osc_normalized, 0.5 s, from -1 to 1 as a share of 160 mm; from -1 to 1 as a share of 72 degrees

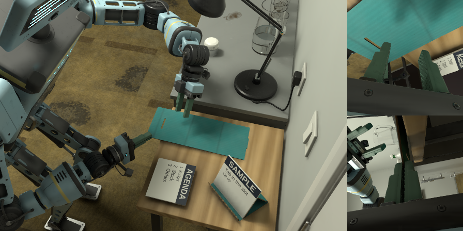R 447 11 772, 63 78 0, 1 0 -100, 2. L 551 100 841, -8 -46 -88, 71 -65 27, 41. Base. Camera 739 -750 1807, -17 64 -75, 97 26 1

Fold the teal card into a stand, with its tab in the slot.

[-0.019, -0.021, 0.111, 0.000, 0.000, 0.000, 0.99, 0.108, 0.052, 0.150, -0.189, 0.282, 0.346, 0.38, 0.000, 0.000, 0.000]
